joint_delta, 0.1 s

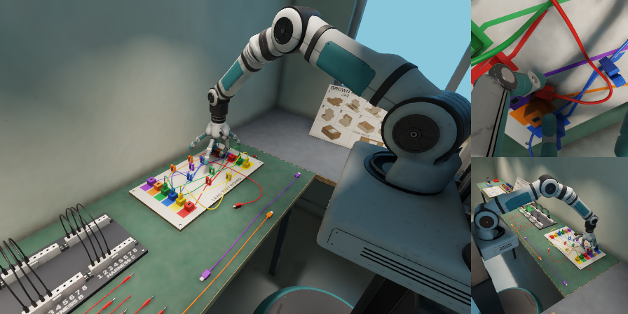R joints 20 64 71 0 45 -14, 672 -218 812, 0 0 -100, 99 -10 0, 101, tips 0 -20 146, 111 -36 129, 69 94 130, -23 31 147, -110 -36 130. Torso joints 735. Base. Camera 162 532 1367, 41 -74 -54, -85 -52 7

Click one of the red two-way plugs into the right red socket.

R500509504502486498501t500500500i501501500m500500499r500500500l499500499
